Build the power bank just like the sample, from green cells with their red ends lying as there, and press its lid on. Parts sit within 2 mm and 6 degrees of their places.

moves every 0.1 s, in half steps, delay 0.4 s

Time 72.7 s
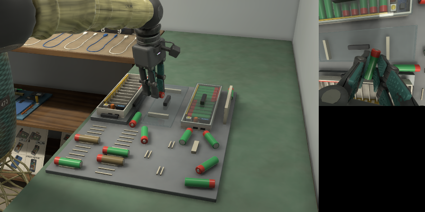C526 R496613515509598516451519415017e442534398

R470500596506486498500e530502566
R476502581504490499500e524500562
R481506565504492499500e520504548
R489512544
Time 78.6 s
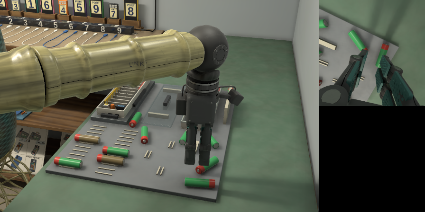C526 R523615424499600501489501401029e420554361

hold
hold
hold
hold
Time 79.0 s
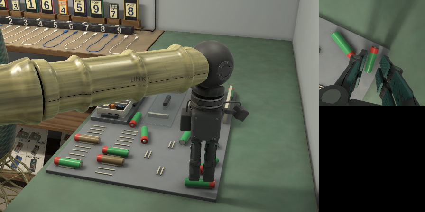C526 R525619420500600500489500401029e420555361

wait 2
R499510503
R499522504
R501526502
R500520500
R500514500
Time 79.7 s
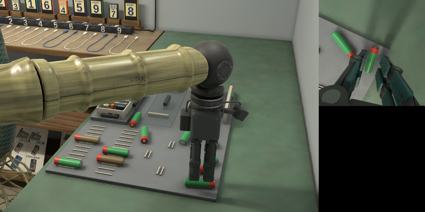C526 R524620421500600500490500401029e420555361

R501508502
R501504502
hold
R498498501500498500484
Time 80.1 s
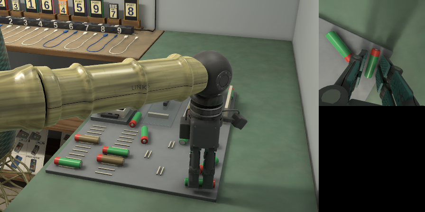C526 R524624421500600500489500401029e421557360

hold
hold
hold
hold
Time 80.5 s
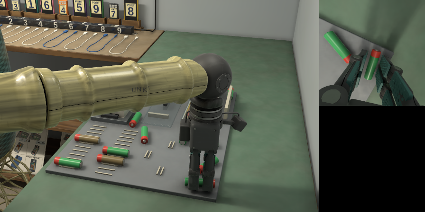C526 R524625421500600500490500400024e421557360

R500500500500500500493
R500500500500500500504
hold
hold
hold
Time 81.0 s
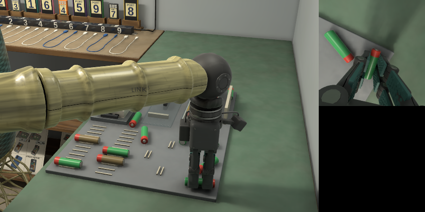C526 R524625421500600500490500400017e421557360

hold
R501484502e499504498
R498468507e498494501
R493458523
R488452542502502499500
R480458568
R471468587e513478521
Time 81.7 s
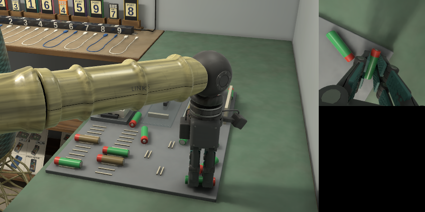C526 R524621422500600500490500400017e421557360

R466482603504502501500e518486522
R462494615506502500500e523486526
R461498620508504499500e526486529
R459500620511504501500e527488531
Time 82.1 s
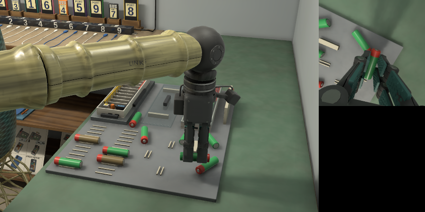C526 R519613438500600501489501401017e422551364

R459500620511504501500e528488533
R460500618512506498500e528488535
R461498620512508498500e531492536
R461498620513506500500e534494539
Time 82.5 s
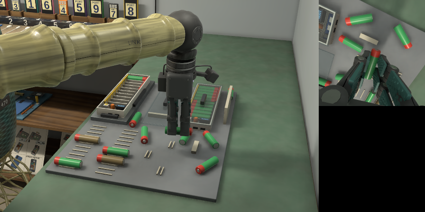C526 R511612464501600506486506401017e428548370

R461500620515506499500e533492544
R461500620514506498500e532488546
R459500620512506498500e534486552
R461500620510504499500e537484562
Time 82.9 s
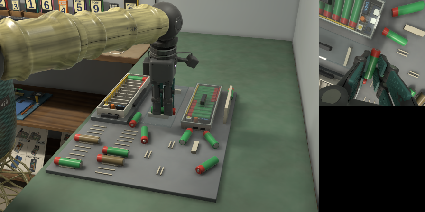C526 R503612486502599513482513402017e435545379

R461500620508504499500e539486567
R461500620508504498500e537484574
R464500615508502498500e534482577
R465500606e531482576
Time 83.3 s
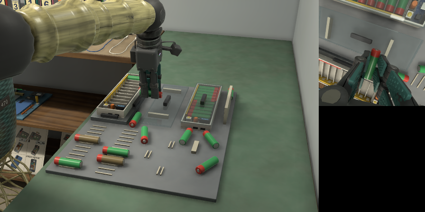C526 R494612513504598521479521405017e443541392

R472502589504502501500e526488567
R479506572e520492556
R486510549e515498539
R490514528e509502522
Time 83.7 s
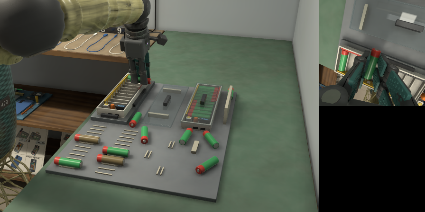C526 R486613537506597524477525406017e450537409

R495512510502500499500
hold
R500500500
hold
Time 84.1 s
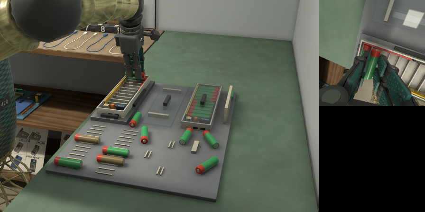C526 R483615549506597526476526406017e454536419

hold
R500502500
R500504500
R500510500
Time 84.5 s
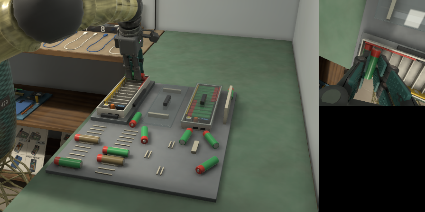C526 R483616549506596526476527407017e454537419

R500516500
R500516500
R501512502
hold
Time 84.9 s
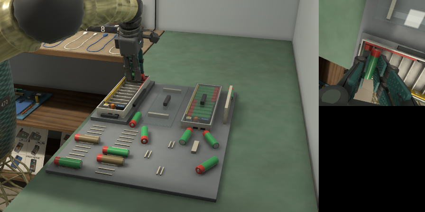C526 R483617549506596526476527407017e454537419

R500500500500500500510
R500500500500500500505
R500500500
hold
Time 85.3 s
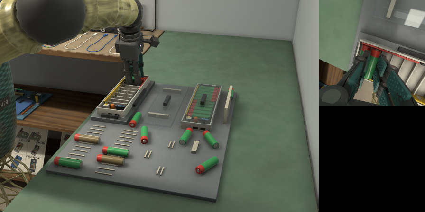C526 R483619549506596526476527407017e455538419

hold
hold
R500486500
R499474496499502498506e494490494
R500468479499504498500
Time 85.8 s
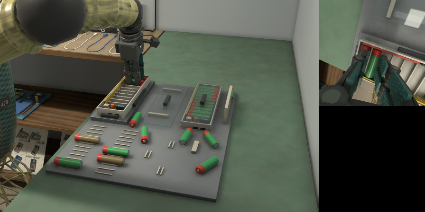C526 R483619549506596526476527407023e455538419

R503470459498508501500
R509482436496514501500
R509494419494522502500e464486442
R511498404493536504500e457482438
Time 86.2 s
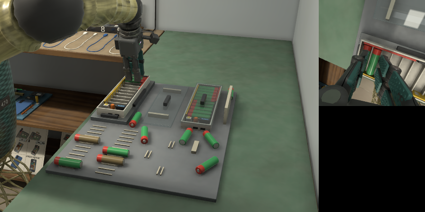C526 R483614546507596525474526407029e453536417

R514498394491550505500e450468445
R513498397490562508500e448460458
R514500401489568510500e452458469
R515500403487570513500e457462476
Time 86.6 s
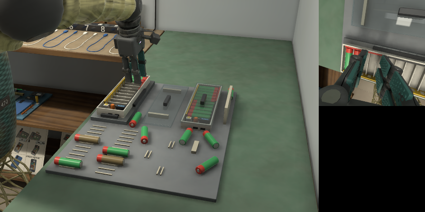C526 R485613530509597521458523412029e445532405

R513498403487570513500e460468479
R514500399490570514500e459478471
R516500394494564513500e460488462
R518500393495552510500e460498454
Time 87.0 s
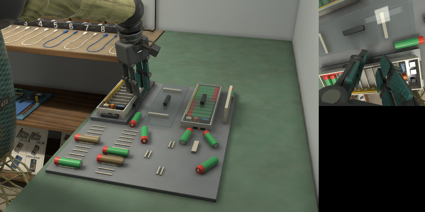C526 R488612505509599507416512447029e435524397

R515502403496538508500e464504455
R511514423497524505500e475510462
R509524443499514503500e484514471
R507528464499508503500e495514485
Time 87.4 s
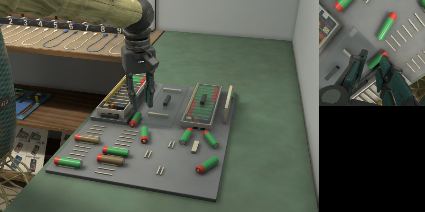C526 R491612485503600501401503484029e425522388

R503524482498504501500e503510495
R501514496
hold
hold
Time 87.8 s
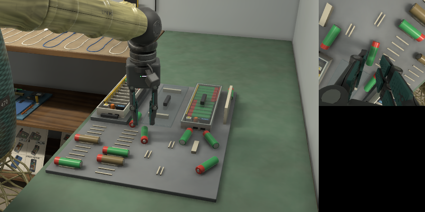C526 R493617471500600501400500497029e421525381

R500514500
R502526499
R502526499
R500520500
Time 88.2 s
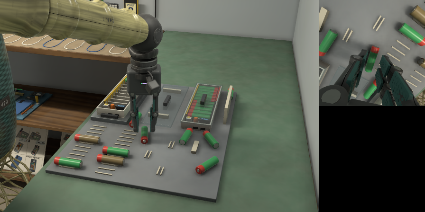C526 R493619471500600500400500497029e422525380

R499514503
R501510502
hold
hold
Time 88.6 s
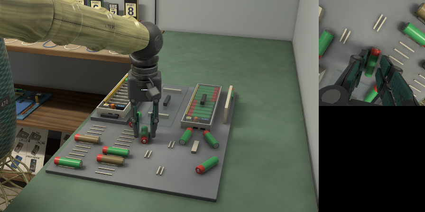C526 R493624470500600500400500497029e423527381

R498500501500500500484
hold
hold
hold
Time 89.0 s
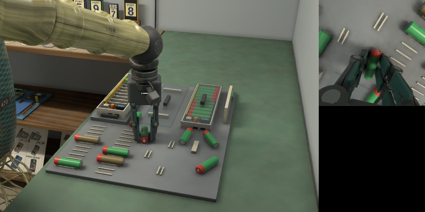C526 R493625470501600500400501497029e424527381

hold
R500498500500500500493
R500498500500500500504
hold
R501500502
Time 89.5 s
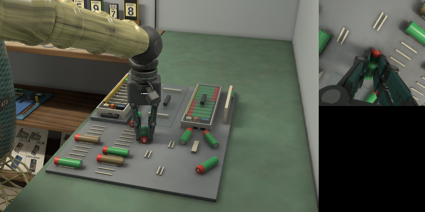C526 R493625471500600500400500497017e424527381

hold
hold
hold
R499484503
R498470507500498500500e494492502
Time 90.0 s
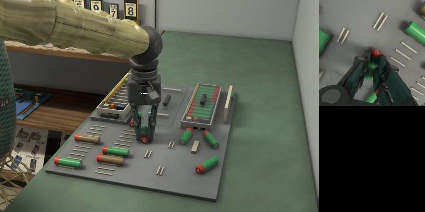C526 R493625471500600500400500497017e424527381

R497458522499492498500e499488509
R494454540499488498500e504482520
R490458566499478496500e513480534
R485468589500466494500e522482541
R481482605503448491500e533494544
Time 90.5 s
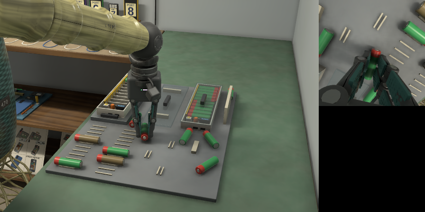C526 R493621472501600500400501496017e423525382

R481492609506434487500e538508538
R481500605510428486500e540522527
R482502600513424487500e542534520
R484500600513424489500e544540519
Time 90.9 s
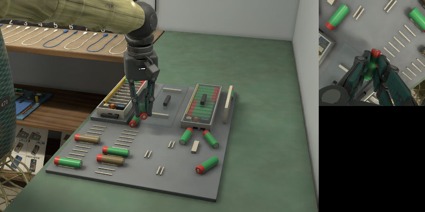C526 R490613491506600501405506469017e428522391

R484502606514426491500e551546528
R483500609515436493500e553542540
R482502607511450496500e552536550
R486502593508468498500e544526553
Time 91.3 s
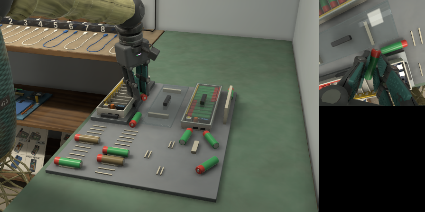C526 R486613511511599511432516428017e437527397

R491506576506480498500
R491512551506488498500
R495518529
R497512511502498499500
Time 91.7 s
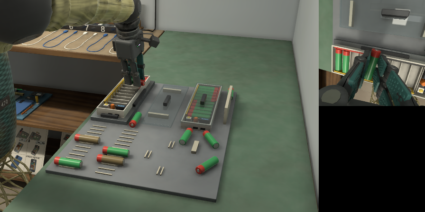C526 R483613534507597523469524408017e448534408

hold
R500500500
hold
hold
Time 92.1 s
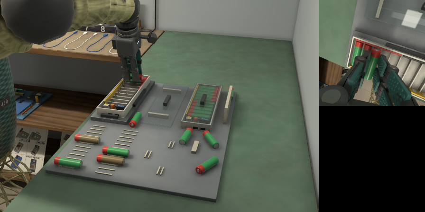C526 R481616544506596526476527407017e452536414

hold
R502502499
R502504499
R500510500
R500516500
R500514500
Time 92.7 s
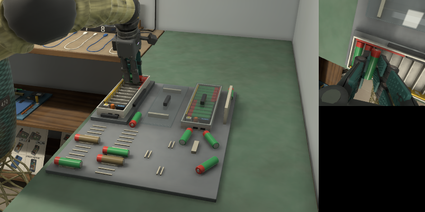C526 R481616544506596526476527407017e452536414

R500510500
R500506500
R500502500500500500510
R500500500500500500505
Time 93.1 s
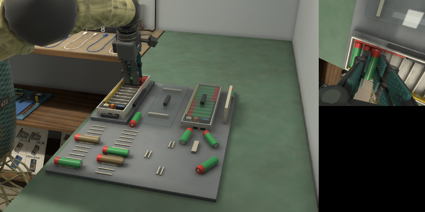C526 R482619544506596526476527407017e452537414

hold
hold
hold
hold
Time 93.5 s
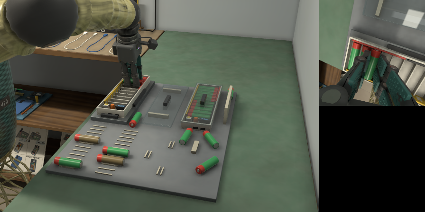C526 R482619544507596526476527407024e452537414

R500486500e499500498
R503472495500502500506e494496494
R515472476498504501500e488494481
R531480454498506501500e485500467
R546488435498512501500e481502456
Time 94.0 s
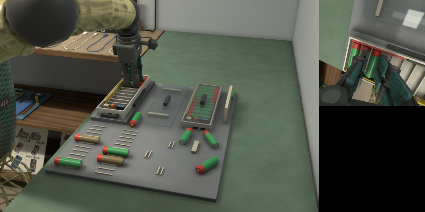C526 R482619544506596526476527407022e452537414

R554496421496518501500e478502452
R561498411492526502500e475498456
R567500403489536506500e473490462
R570498399487548506500e473482475
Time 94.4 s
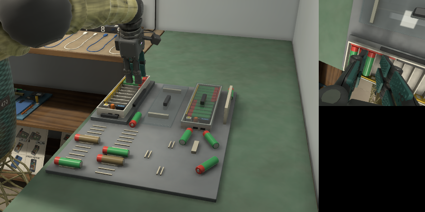C526 R487614537507597525473526407029e449537407

R572498399485556507500e478480484
R572500399486560509500
R572500399487560511500
R572500399489556512500e494496496
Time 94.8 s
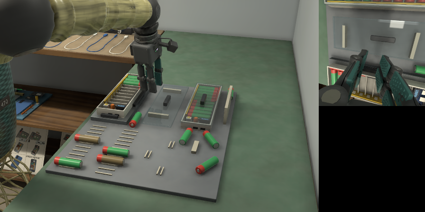C526 R502614513509598516447519418029e443535399

R572498399491548511500e498506492
R571500401494538508500e499510490
R565500409495528504500e501512489
R553508424497518503500e503514491
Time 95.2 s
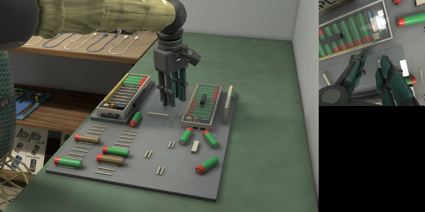C526 R516613494506600505418508443029e441533396

R542516442497510503500e506518492
R528524464496506501500
R513524483497504499500
R504514494
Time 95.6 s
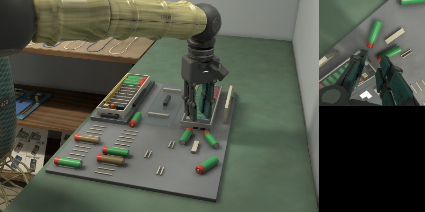C526 R530613473501600501406501466029e441536394

hold
hold
hold
R499514503
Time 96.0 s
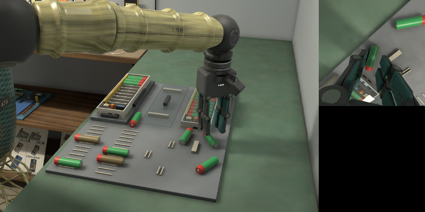C526 R536618465500600500405500470029e442539393

R499526503
R500528500
R500520500500498500500
R500512500
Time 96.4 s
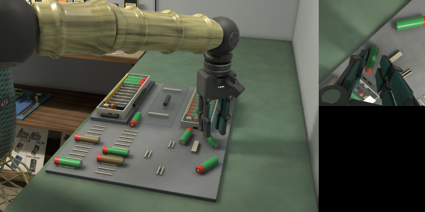C526 R536619466500600500405500470029e442539393

R501508502
hold
hold
R500500500500500500484
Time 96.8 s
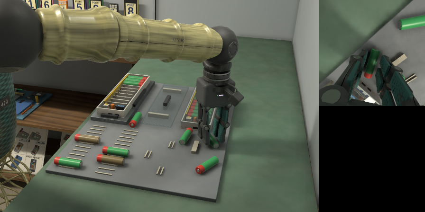C526 R536625465500600500405500469029e443541393

hold
hold
hold
hold
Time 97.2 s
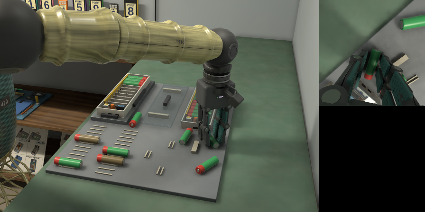C526 R536625466500600500405500469027e443541393

R498498501500500500493
R498498501500500500504
hold
hold
hold
